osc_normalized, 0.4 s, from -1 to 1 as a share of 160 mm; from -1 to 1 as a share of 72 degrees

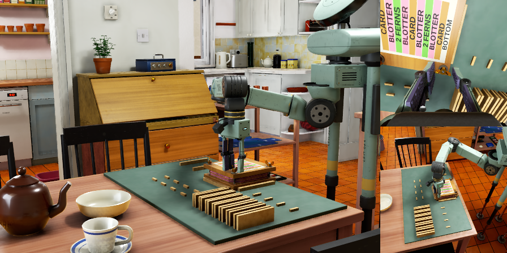R 611 241 841, 0 0 -100, -54 84 0, 38. Base. Camera 946 1600 1199, -14 -98 -16, -99 15 -2

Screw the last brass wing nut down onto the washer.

[-0.001, -0.003, 0.001, 0.000, -0.002, 0.677, 0.36, 0.000, 0.000, 0.000]
